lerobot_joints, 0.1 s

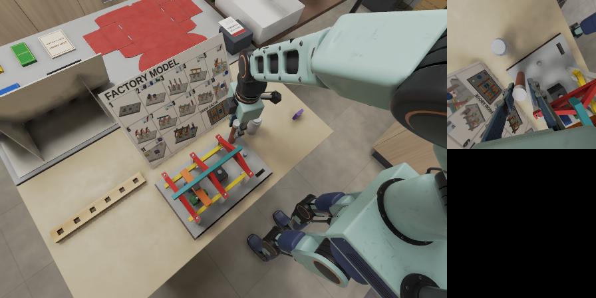R joints -49 48 -44 110 50 42 83, 480 113 131, 1 0 -100, -95 32 -1, 34. Torso joints 456. Base. Camera 283 408 741, 24 -32 -92, -63 -77 10
{"j1.pos": -48.8, "j2.pos": 48.2, "j3.pos": -44.4, "j4.pos": 110.4, "j5.pos": 50.4, "j6.pos": 42.3, "j7.pos": 82.7, "grip.pos": 24, "t1.pos": 455.7, "forward.pos": 0.0, "left.pos": 0.0, "turn_left.pos": 0.0}

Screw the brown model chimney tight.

{"j1.pos": -44.7, "j2.pos": 45.6, "j3.pos": -38.6, "j4.pos": 110.2, "j5.pos": 43.7, "j6.pos": 39.4, "j7.pos": 60.7, "grip.pos": 25, "t1.pos": 455.7, "forward.pos": 0.0, "left.pos": 0.0, "turn_left.pos": 0.0}
